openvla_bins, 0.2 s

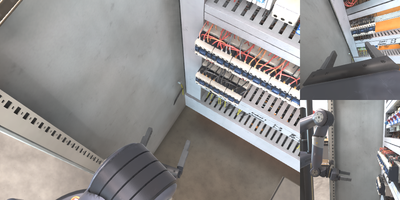R 46 100 884, 36 -80 47, 93 29 -22, 92. Camera 1598, -12 -33 -94

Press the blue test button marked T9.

127 129 128 128 128 128 255
